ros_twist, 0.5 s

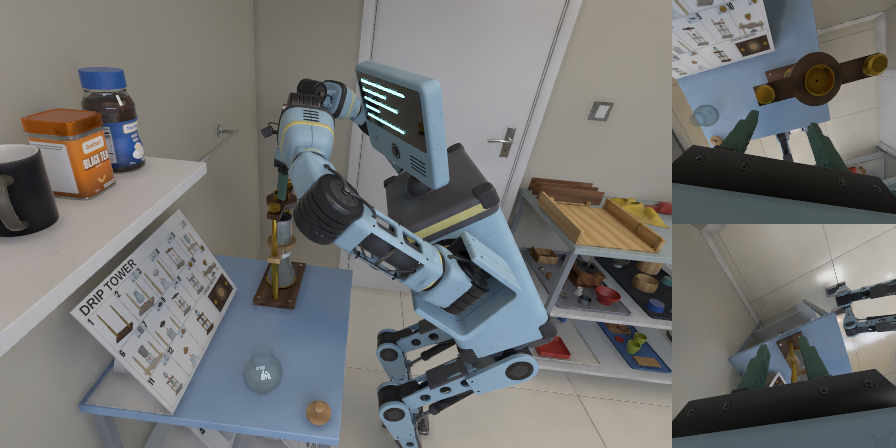R 478 -277 352, 0 -1 -100, -97 22 0, 41. L 479 27 365, 12 -6 -99, -47 -88 0, 69. Base. Camera 324 891 754, 4 -88 -48, -99 -8 7

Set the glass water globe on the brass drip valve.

right_twist: {linear: {x: 0.000, y: 0.000, z: 0.000}, angular: {x: 0.00, y: 0.00, z: 0.00}}
right_gripper: {position: 0.041}
left_twist: {linear: {x: -0.031, y: 0.204, z: -0.092}, angular: {x: -0.04, y: -0.06, z: 0.16}}
left_gripper: {position: 0.072}
cmd_vel: {linear: {x: 0.000, y: 0.000}, angular: {z: 0.000}}
